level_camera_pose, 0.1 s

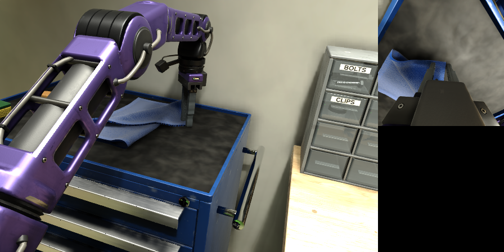R 21 329 801, 0 100 2, 34 1 -94, 29. Camera 1304, 3 40 92, 100 -8 0
R505582450500600502534501406029

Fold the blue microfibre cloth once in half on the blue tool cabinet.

R505582450500600502534501406026
